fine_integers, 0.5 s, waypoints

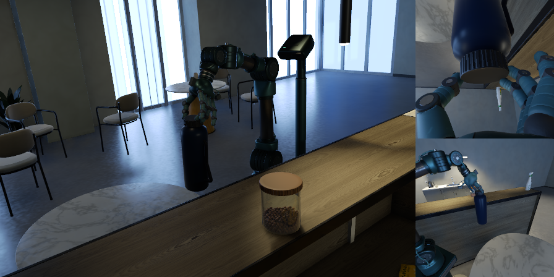R 423 -259 1336, 47 -30 -83, 54 84 1, 61, tips 0 -43 144, 35 77 145, 12 40 147, -12 32 146, -35 77 145. Camera 1666 29 1671, -93 -18 -32, -16 98 -8
42287,-25913,133617,7291,24563,-2142,6057,0,-4254,14393,3455,7744,14504,1151,4009,14702,-1151,3238,14626,-3455,7745,14504

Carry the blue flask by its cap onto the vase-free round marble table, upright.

35004,-37398,119478,10583,23498,-3310,4568,0,-1551,13811,3454,7752,14497,1151,1354,14108,-1152,1824,14309,-3455,7752,14497
